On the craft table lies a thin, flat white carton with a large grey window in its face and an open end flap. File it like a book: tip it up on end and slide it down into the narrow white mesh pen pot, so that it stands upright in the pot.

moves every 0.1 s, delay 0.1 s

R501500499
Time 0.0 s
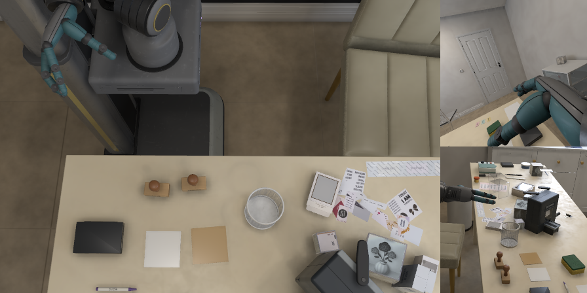C571 R445640335562539432430488429081t513490603i518589604m503590605e483642445

R509501497501497501500t500503501i500498501m500499500
R520503492503492502500t500510503i500494502m500496501
R535507487505486504500t500503501i500498501m500499500
R546510483506482505500t500511502i500493502m500495500
R554514481507479507500t500497499i500501499m500499499e478485496
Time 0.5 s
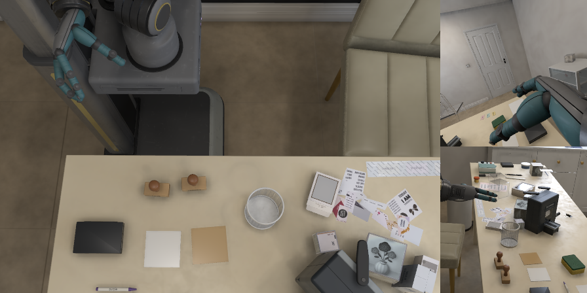C571 R455642332569544442440489421077t513496605i518584606m503587606e479640446

R557517480507478508500e476481492
R559520479506478508500e475477487
R560521478506478508500m500501500e473474482
R561523479505478508500e473472476
R562525479504478509500e474471469
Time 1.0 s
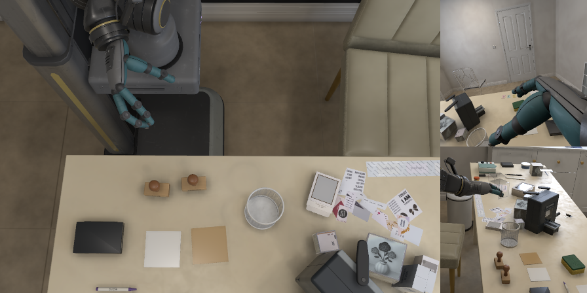C571 R479650325577557470469492405080t512493604i518583606m503587605e468631440

R562527479504478509500e477471462
R561528479503478509500e480471455
R560530479503478509500e484473448
R560532480502478509500e488476443
R560533480501478510500e493480439
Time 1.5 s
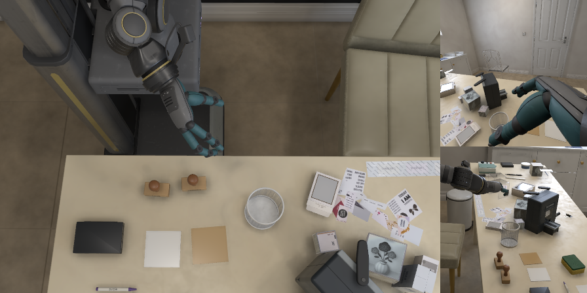C571 R504662317573568497501495400080t512493604i518583606m503587605e460619421

R560534481500478510500
R558535481499478510500
R557537482499478510500
R555537483498478509500
R554538483497478509500
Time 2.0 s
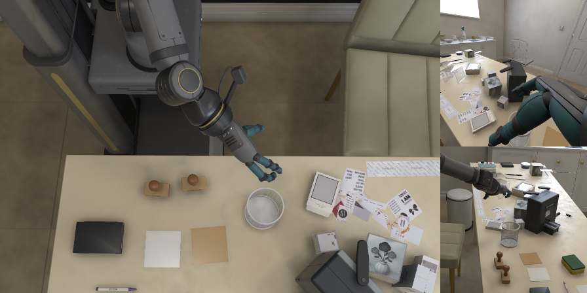C571 R527677311560578519533497406080t512493604i518583606m503587605e460616394

R551538484496479509500
R549539485496479509500
R546539487495479509500
R543539488495478509500
R539539489494478509500
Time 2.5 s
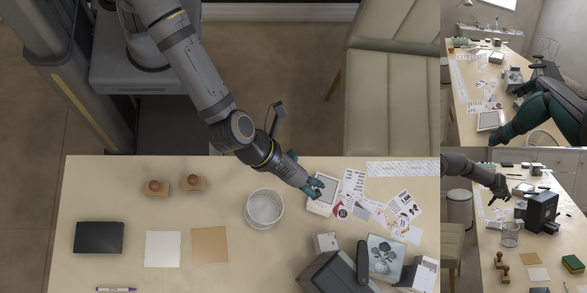C571 R547693306542586530561499421080t512493604i518583606m503587605e467623369

R536539491493478508500
R532538493492479507500
R528538495492479507500
R523537497492479506500
R519536499492478506500
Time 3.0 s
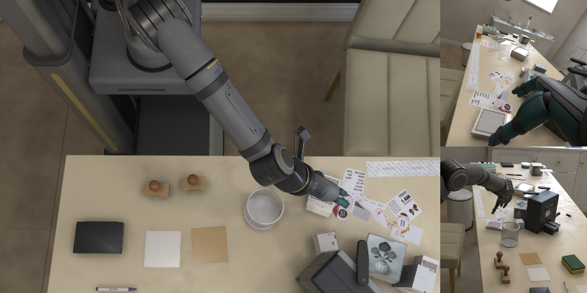C571 R559709303522592531583500444080t512493604i518583606m503587605e478637355

R514532500492480505500
R510526501493483504500
R505518501494488502500
R503510502497493501500
hold
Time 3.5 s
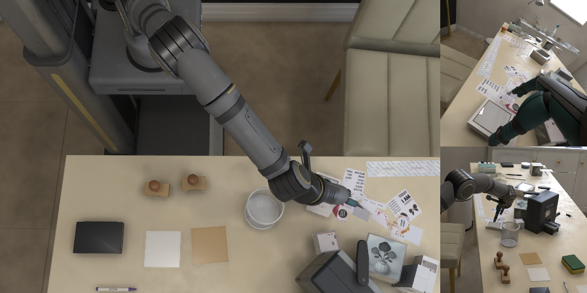C571 R563720303510596526593500464080t512493604i518583606m503587605e483646350

hold
R500499500
hold
R499501500
R499510502
R498519503
R499525504500501500500
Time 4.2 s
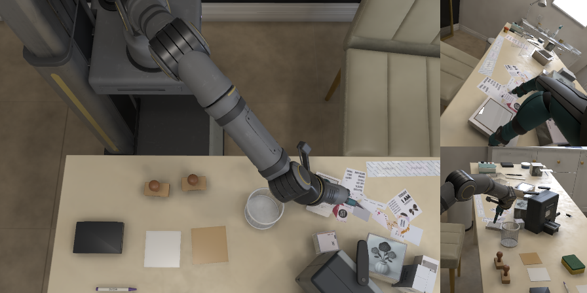C571 R563723303510596526594500465080t512493604i518583606m503587605e483647349

R499526504t500505500i500502499m500496500
R500522503i500500499m500494500
R500518503t500504500i500500499
Ri500501499
Ri500503498
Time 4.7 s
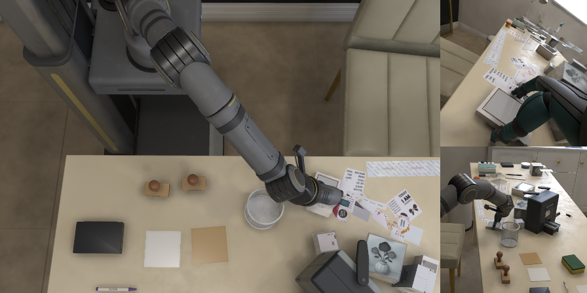C571 R562731305510596526593500464070t513498604i517579607m503581605e483650347

R500501500
Rt500504500i500507498m500499500
Rt500508501i500504499m500497500
Rt500506500i500503498m500495500
Rt500505500i500501499m500495500
Rt500504500i500502499m500495500
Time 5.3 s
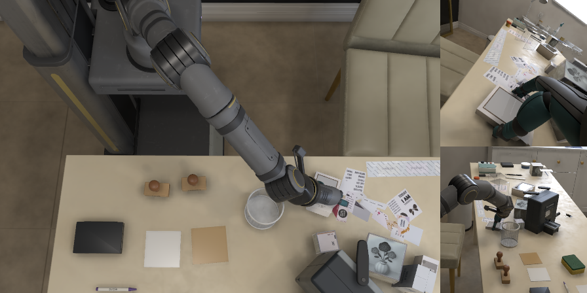C571 R562732305510596526593500464063t513504605i517581607m503578605e483650347

Rt500499500m500500501
Rt500502500i500507498m500499500
Rt500507500i500504499m500498500
Rt500508500i500502499
Rm500497500
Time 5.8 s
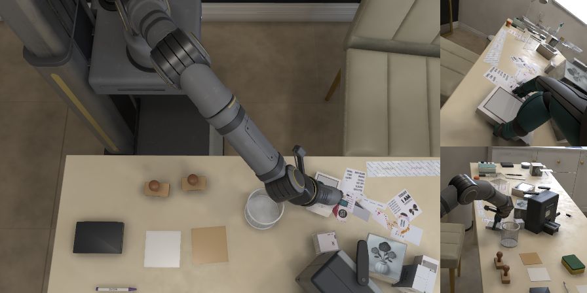C571 R562732304510596526593500464062t513506604i517582606m503578605e483650347

Rm500495500
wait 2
R501493501494501502500
R501487502488502505500
R502484504482503507500
R502487505480503509500
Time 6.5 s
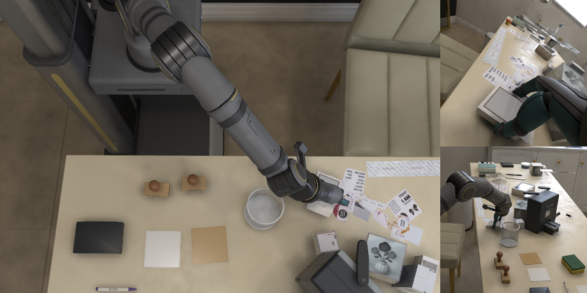C571 R562729305506599516593500462061t513506604i517580607m503577605e484645351

R502490505479503509500
R502492504479503510500
R502492504478504510500
R502493504478504510500
R503493505478504511500
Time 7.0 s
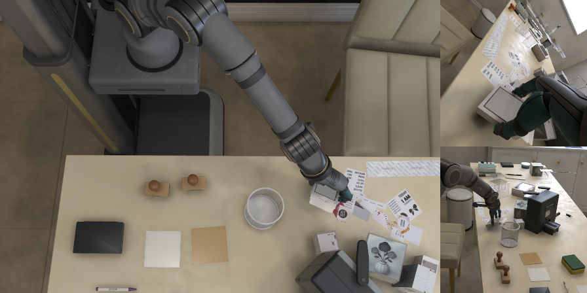C571 R563726305493599486591500457061t513506604i517580607m503577605e493637366

R503494505479504511500
R503495504479504511500
R503496504479504511500
R503496504479503512500
R503496504479503512500
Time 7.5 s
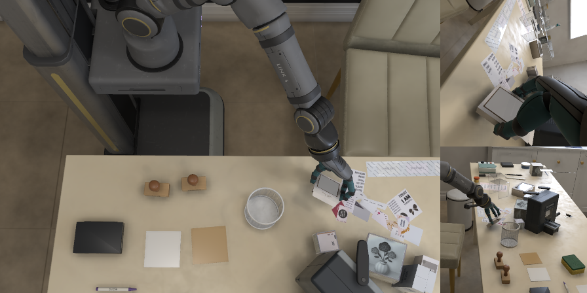C571 R563724306477588459588501452061t513506604i517580607m503577605e507640388

R503497504478504512500
R503498504478504512500
R503499504478504512500
R503499503479503513500
R503500503480504513500t498506500
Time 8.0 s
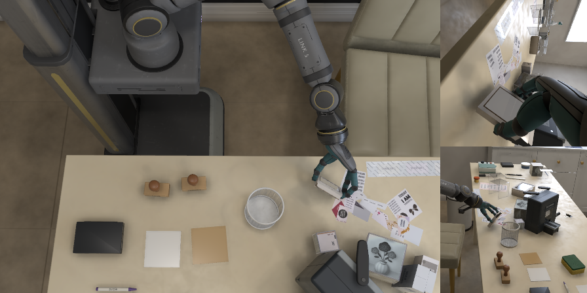C571 R564722307461566436585501448061t513506604i517580607m503577605e518659409

R502502502480504513500
R502504502480504513500
R502507501481503513500
R502508501483503512500
R501509501486502510500
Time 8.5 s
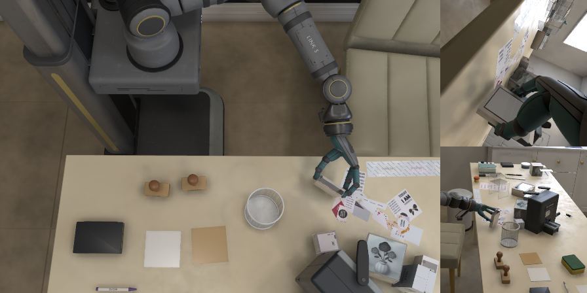C571 R564723307447538424582501443061t512506604i517580607m503577605e520681416

R500508501490502507500t501506500
R499506500
hold
R499502499
hold
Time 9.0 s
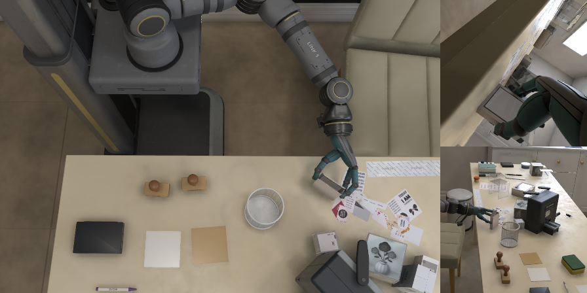C571 R564725308444528422581501442061t513506604i517581607m503577605e520688417

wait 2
Rt500504500i500501500m501496500
Rt500501500m500499500
Rt500499500m500501500
Rt500499500i500501500m500501500
Rt500498500i500501500m500502500
hold
R500498499t500498500m500502500
R500493499504502497500t500489500i500503499m500507500
R501487499508504494500i500505499
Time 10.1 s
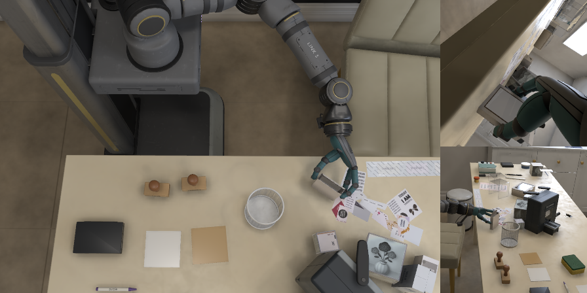C571 R564725308444529423581501441070t512500605i517583606m503582606e520688416

R501482499512507490500t500492499i501505498
R501479498514509489500i501505499
R500478497515511487500
R500477497515512486500i500500501
R500479497515513485500
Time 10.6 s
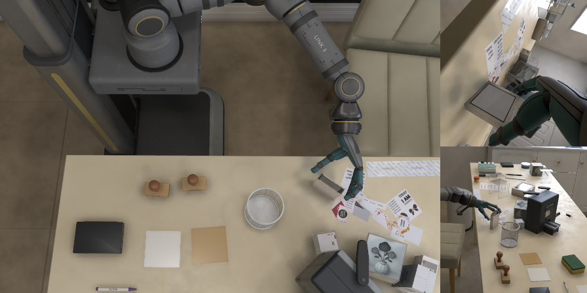C571 R564717307441552438573501432081t512493604i518588604m503587605e521672411

R500481497514513485500
R500485497514514485500
R500488497513515484500
R499490498512516484500
R499493498511516484500t501501501i500499500m501498500
